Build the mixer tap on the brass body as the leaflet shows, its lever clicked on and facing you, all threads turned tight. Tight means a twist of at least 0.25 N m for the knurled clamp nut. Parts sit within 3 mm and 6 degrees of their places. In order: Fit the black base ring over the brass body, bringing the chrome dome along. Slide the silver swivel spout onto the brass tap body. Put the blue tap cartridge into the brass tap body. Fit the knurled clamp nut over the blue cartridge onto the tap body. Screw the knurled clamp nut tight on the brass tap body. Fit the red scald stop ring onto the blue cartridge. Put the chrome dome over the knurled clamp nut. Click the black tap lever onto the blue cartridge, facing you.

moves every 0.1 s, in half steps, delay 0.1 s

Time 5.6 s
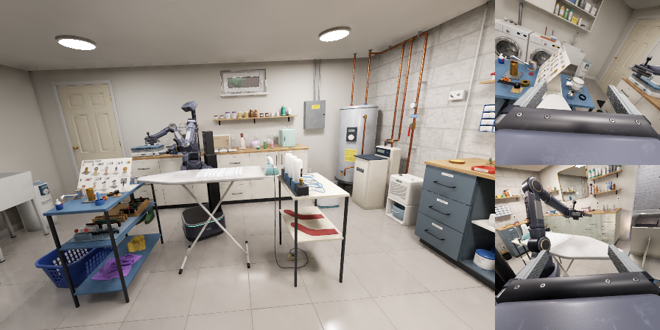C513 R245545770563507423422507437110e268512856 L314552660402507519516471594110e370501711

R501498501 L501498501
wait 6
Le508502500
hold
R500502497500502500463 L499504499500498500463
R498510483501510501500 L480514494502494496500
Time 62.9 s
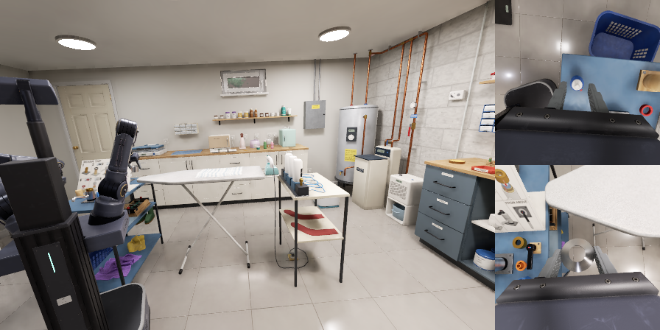C513 R283576604495586551599500510058e334501517 L165609559474597498494500600038e156528489

L500530497
L500540497
L500538500
L500534500501500499500
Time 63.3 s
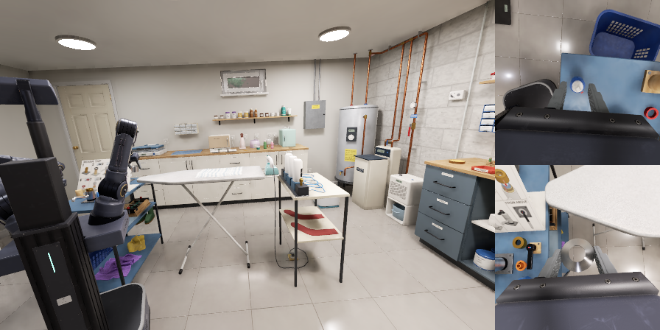C513 R283576604495586551599500510058e334501517 L165614559474597498494500600038e155530491

L501528499501500499462
L501516499
L501506499
hold
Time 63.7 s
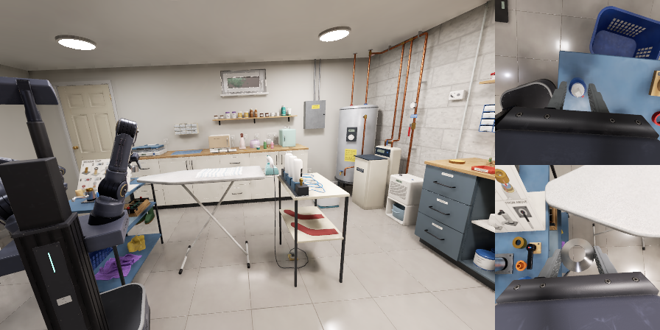C513 R283576604495586551599500510058e334501517 L165621559475597498494500600038e154533492

hold
hold
L501494499
L501476499
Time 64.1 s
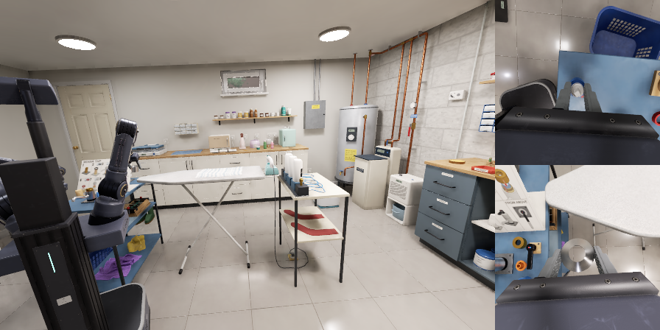C513 R283576604495586551599500510058e334501517 L165621559475597499494500600022e154533492

L504454502500504500500e505488490
L511436512500518500500e507484490
L519432523500536500500e510484493
L530438535500562500500e507488496
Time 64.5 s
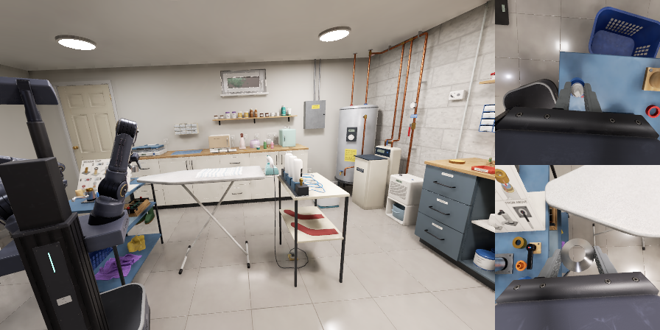C513 R283576604495586551599500510058e334501517 L165613560475597500499500600022e155530490

L540452542500586500500
L543462548501596501500
L549464552503600500500
L551466551501598499500e488526517
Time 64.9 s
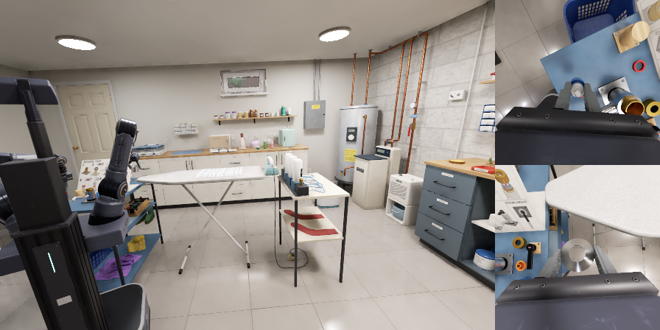C513 R283576604495586551599500510058e334501517 L174601570479597515560500580022e156530491

L551466551500598500500e487534524
L550466549500598500500e491536531
L552464550500598500500e496536537
L554464548501600499500e502536545
